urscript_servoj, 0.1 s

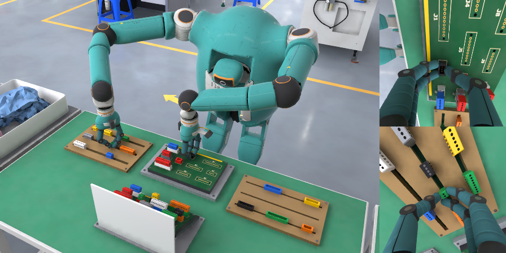R joints 75 71 -75 93 89 -75 -112, 478 -326 32, -5 0 -100, -87 49 4, 2, tips 0 -11 144, 12 14 147, -12 3 144. L joints 97 28 -87 92 -89 75 82, 409 -27 46, -6 0 -100, 100 -1 -6, 8, tips 0 12 144, 12 -14 146, -12 -14 147. Torso joints 467. Base. Camera 1302 399 880, -73 -35 -58, -44 90 2
servoj([1.3118, 1.2341, -1.3111, 1.6256, 1.5531, -1.3106, -1.9535]) # right
rq_move(250) # right
set_thumb([0.000, -0.011, 0.144]) # right
set_index([0.012, 0.014, 0.147]) # right
set_middle([-0.012, 0.003, 0.144]) # right
servoj([1.6890, 0.4905, -1.5260, 1.6024, -1.5602, 1.3169, 1.4372]) # left
rq_move(238) # left
set_thumb([0.000, 0.012, 0.144]) # left
set_index([0.012, -0.014, 0.146]) # left
set_middle([-0.012, -0.014, 0.147]) # left
set_torso([0.467])
set_base([0.000, 0.000, 0.0000])

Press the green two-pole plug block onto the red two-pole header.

servoj([1.3164, 1.2365, -1.3084, 1.6263, 1.5548, -1.3139, -1.9540]) # right
rq_move(255) # right
set_thumb([0.000, -0.002, 0.140]) # right
set_index([0.012, 0.001, 0.142]) # right
set_middle([-0.012, 0.000, 0.143]) # right
servoj([1.6800, 0.4826, -1.5360, 1.5934, -1.5660, 1.3116, 1.4364]) # left
rq_move(255) # left
set_thumb([0.000, -0.006, 0.136]) # left
set_index([0.012, 0.001, 0.141]) # left
set_middle([-0.012, 0.002, 0.141]) # left
